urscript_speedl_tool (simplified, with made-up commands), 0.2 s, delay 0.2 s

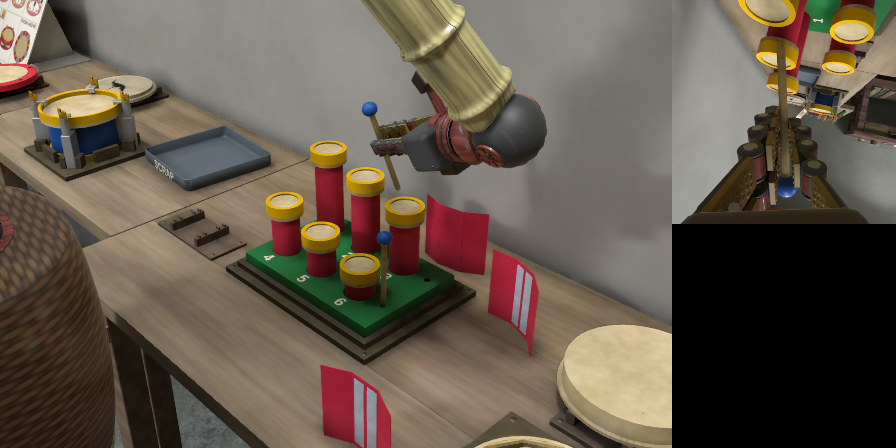R 61 455 1027, -44 40 80, -78 27 -56, 7. Base. Camera 732, -1 50 87, 100 2 0

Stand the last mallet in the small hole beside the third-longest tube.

speedl(in_tool([0.147, -0.077, -0.032, 0.20, -0.24, 0.58]), a=5)
rq_move(254)
set_base([0.000, 0.000, 0.00])
